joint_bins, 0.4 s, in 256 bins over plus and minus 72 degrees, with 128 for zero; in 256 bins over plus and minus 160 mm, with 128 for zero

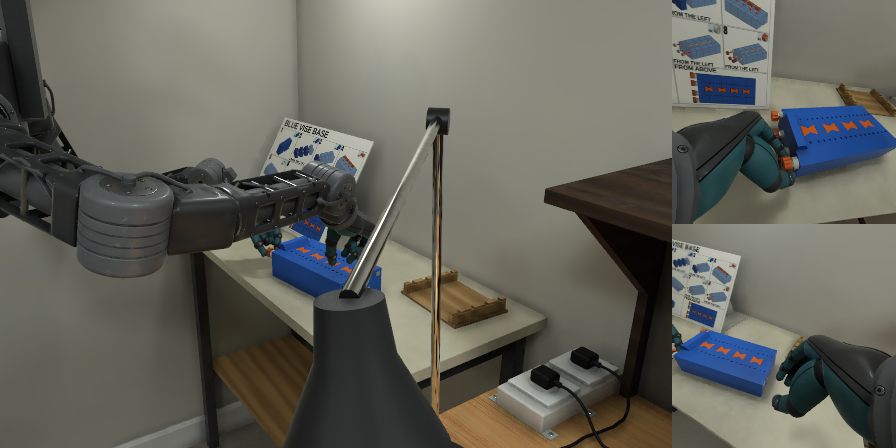R joints 72 54 -81 91 90 -43 19, 609 -184 144, -14 35 -93, 93 36 0, 20, tips 15 29 124, 24 64 125, 6 64 125, -10 40 66. L joints 11 26 -26 112 23 -66 76, 534 104 54, 10 -66 -75, -89 -40 23, 9, tips 15 -30 124, 15 -65 126, 7 -44 74, -10 -41 66. Torso joints 428. Base. Camera 271 -1178 595, 29 89 -34, 95 -31 0

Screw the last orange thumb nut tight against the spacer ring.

128 128 128 128 128 128 128 55 128 128 128 128 128 128 128 128 128 128 128 128 114 127 124 135 88 151 132 0 129 119 126 130 137 125 128 128 126 128 128 126 128 128 128 128
